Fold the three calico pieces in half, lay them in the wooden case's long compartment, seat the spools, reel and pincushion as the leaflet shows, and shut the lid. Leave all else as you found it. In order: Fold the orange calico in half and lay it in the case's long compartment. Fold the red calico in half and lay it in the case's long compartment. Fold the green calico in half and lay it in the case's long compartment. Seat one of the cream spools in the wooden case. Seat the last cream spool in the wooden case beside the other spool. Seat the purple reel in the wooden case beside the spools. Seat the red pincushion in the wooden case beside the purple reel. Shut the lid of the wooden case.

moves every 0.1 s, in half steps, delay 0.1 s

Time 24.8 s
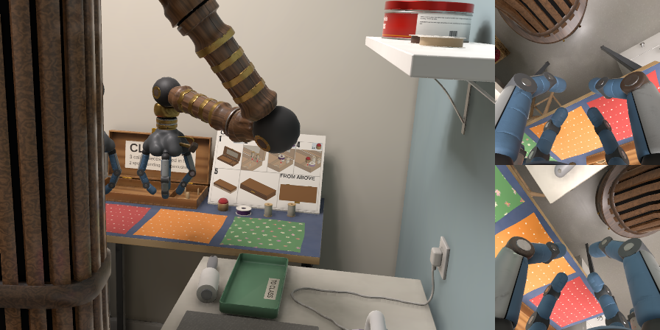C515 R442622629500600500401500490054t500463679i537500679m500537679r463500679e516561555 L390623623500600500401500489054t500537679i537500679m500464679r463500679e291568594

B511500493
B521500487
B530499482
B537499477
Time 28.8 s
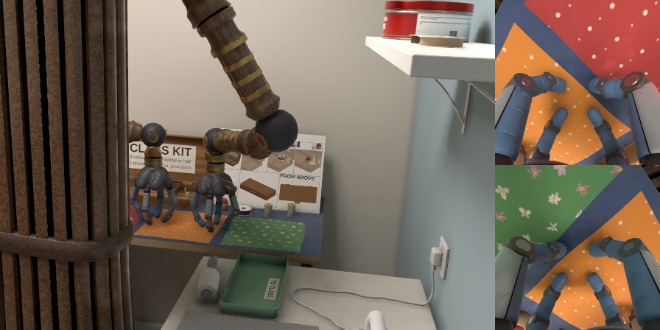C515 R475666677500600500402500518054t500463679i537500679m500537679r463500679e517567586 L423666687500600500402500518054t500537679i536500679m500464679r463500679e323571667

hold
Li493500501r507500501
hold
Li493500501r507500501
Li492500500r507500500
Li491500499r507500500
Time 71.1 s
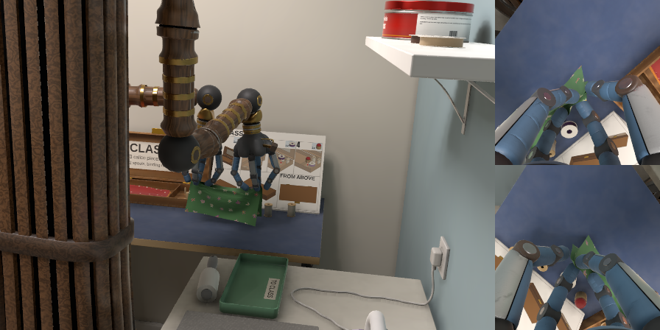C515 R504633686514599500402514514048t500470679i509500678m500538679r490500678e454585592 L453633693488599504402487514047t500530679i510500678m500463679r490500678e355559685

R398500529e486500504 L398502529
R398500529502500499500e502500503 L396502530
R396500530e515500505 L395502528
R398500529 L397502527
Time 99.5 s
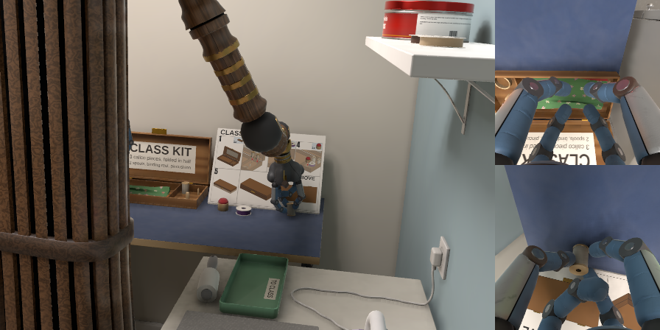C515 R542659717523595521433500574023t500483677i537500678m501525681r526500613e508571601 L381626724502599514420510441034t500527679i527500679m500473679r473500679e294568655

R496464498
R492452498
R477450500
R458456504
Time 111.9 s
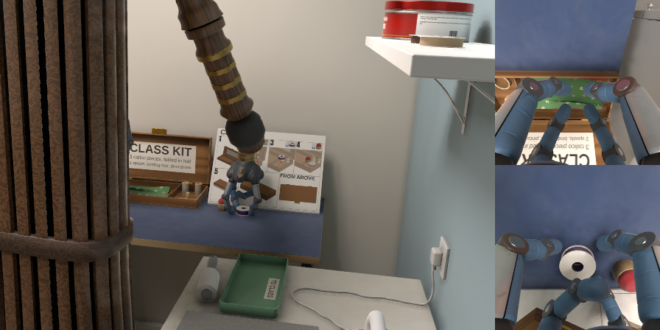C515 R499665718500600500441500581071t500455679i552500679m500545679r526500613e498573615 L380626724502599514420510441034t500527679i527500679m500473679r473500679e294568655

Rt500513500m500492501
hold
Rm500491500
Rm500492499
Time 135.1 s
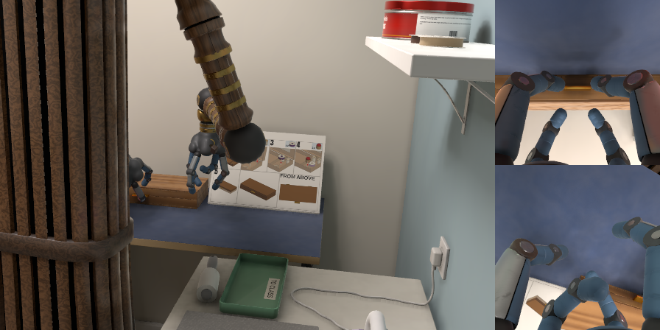C515 R467636691500600500414499551046t500467679i580500679m500532679r526500613e498577592 L401646709510575566422547458072t500546679i545500679m500455679r455500679e294571646

L498450480480500502500t500518500i519500500m500481500r481500500e495498499
L498464485488500503500t500518500i519500500m500481500r481500500
L498476489492500502500
L500488496
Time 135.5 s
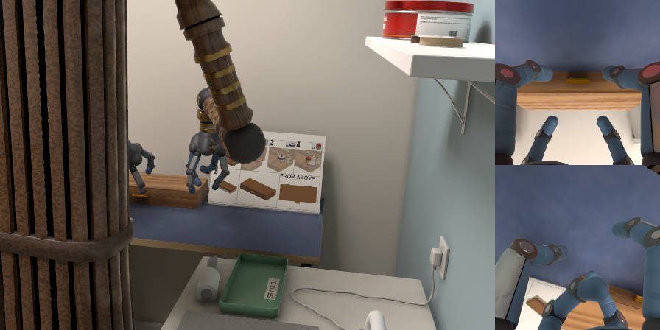C515 R467636691500600500414500551046t500467679i580500679m500532679r526500613e498577592 L401638706509582557421541454115t500568679i567500679m500433679r433500679e293570647

hold
hold
hold
hold
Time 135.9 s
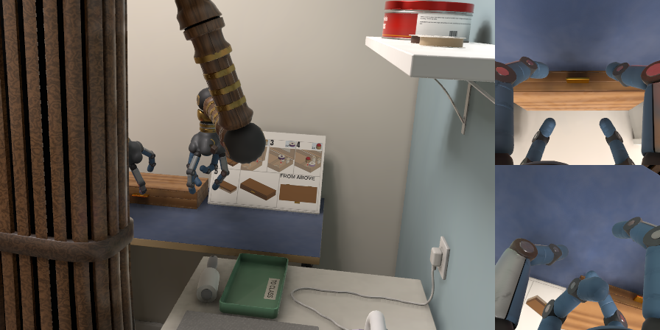C515 R467636691500600500414500551046t500467679i580500679m500532679r526500613e498577592 L401638706508582557421541453119t500569679i569500679m500431679r431500679e293570647

hold
hold
hold
hold
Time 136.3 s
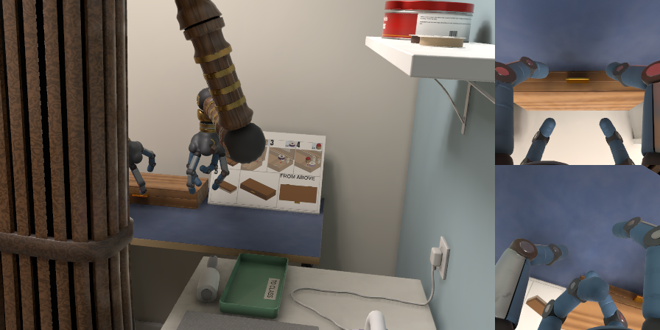C515 R467636691500600500414500551046t500467679i580500679m500532679r526500613e498577592 L401638706508582557421541453119t500569679i569500679m500431679r431500679e293570647

hold
hold
hold
hold
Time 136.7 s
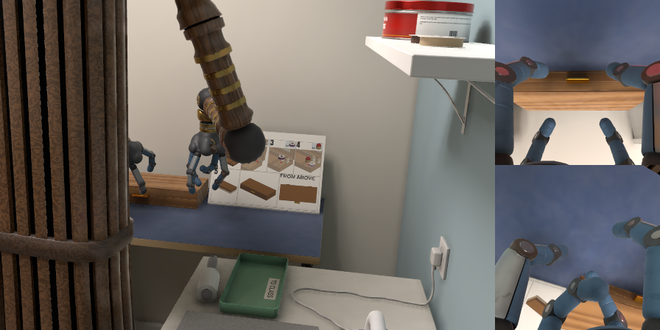C515 R467636691500600500414500551046t500467679i580500679m500532679r526500613e498577592 L401638706508582557421541453119t500569679i569500679m500431679r431500679e293570647

done
